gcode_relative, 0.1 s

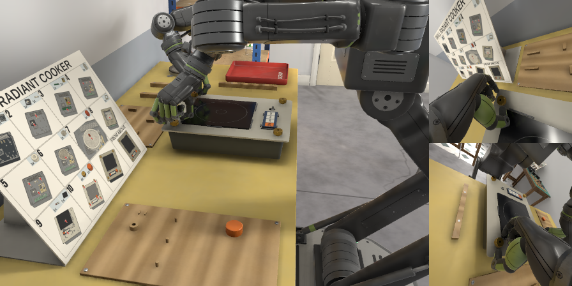R 502 -106 71, 1 1 -100, -88 48 0, 20, tips 17 22 106, 17 71 107, 6 43 74, -10 40 66, -22 39 60. L 504 103 71, 0 0 -100, -76 -65 0, 20, tips 17 -22 106, 17 -72 107, 6 -43 74, -10 -40 66, -21 -39 60. Base. Camera 230 984 506, 16 -87 -47, -98 -18 0

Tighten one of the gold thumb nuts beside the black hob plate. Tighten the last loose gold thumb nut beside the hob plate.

T1 G91 G1 X0.1 Y0.5 Z-0.6 A-0.1 B0.0 C3.6 S20.6
T2 G91 G1 X-0.4 Y0.2 Z-0.4 A0.1 B-0.1 C3.9 S20.4
